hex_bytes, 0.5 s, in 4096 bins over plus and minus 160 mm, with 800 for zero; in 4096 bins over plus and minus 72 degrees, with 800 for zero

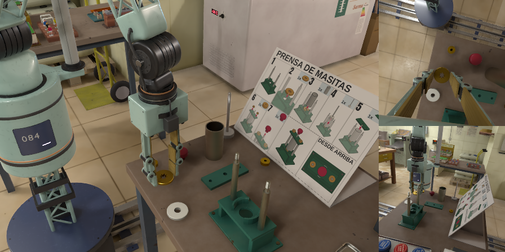R -76 644 699, 0 100 0, 80 0 60, 54. Camera 703, 0 58 82, 100 1 0

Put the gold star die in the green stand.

3086D26437FC7FA83EB9C
